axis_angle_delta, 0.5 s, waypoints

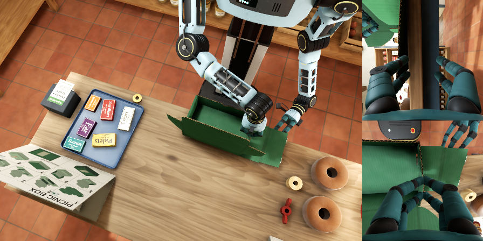R 415 130 981, -1 13 -99, 1 99 13, 0, tips 19 -3 129, 19 6 131, -19 6 131, -19 -3 130. L 334 262 826, 92 -38 -6, -5 3 -100, 52, tips 18 34 131, 19 -35 131, -19 -34 131, -19 34 131. Base. Camera 797 9 1960, -31 -15 -94, -35 94 -3

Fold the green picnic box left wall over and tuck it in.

right position: 0.0 0.9 0.0; rotation: 0.85 -0.52 0.05 1.0; thumb: 0.0 2.3 -1.5; index: 0.0 -3.7 -2.9; middle: 0.0 -3.7 -2.9; ring: 0.0 3.6 -2.8
left position: 0.0 -0.1 0.0; rotation: 0.45 0.44 -0.78 0.5; gripper: 5.2; thumb: 0.0 0.0 0.0; index: 0.0 -0.1 0.0; middle: 0.0 0.0 0.0; ring: 0.0 0.0 0.0
base: 0.0 0.0 0.0
